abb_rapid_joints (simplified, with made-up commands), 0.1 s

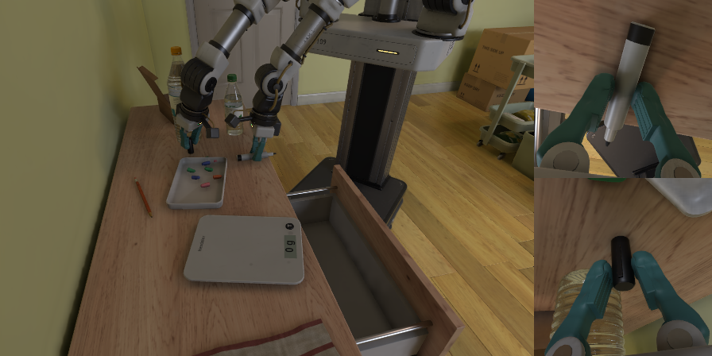R joints -9 77 -21 58 1 46 91, 585 -261 213, 1 -33 -94, 100 4 0, 15. L joints -26 71 8 71 -12 27 -3, 505 -100 193, 15 -12 -98, -65 -76 0, 14. Torso joints 557. Camera 1074 334 627, -66 -47 -58, -58 82 1
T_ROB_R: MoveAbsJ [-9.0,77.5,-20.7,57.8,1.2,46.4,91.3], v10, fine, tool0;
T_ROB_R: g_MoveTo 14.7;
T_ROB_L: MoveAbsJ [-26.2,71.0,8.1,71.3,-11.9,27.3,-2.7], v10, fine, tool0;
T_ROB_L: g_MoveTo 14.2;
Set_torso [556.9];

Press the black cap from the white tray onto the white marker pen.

T_ROB_R: MoveAbsJ [-10.0,74.1,-20.8,61.0,1.5,46.4,91.5], v150, fine, tool0;
T_ROB_R: g_MoveTo 0.0;
T_ROB_L: MoveAbsJ [-25.4,67.1,8.7,75.2,-11.7,27.3,-3.0], v200, fine, tool0;
T_ROB_L: g_MoveTo 0.0;
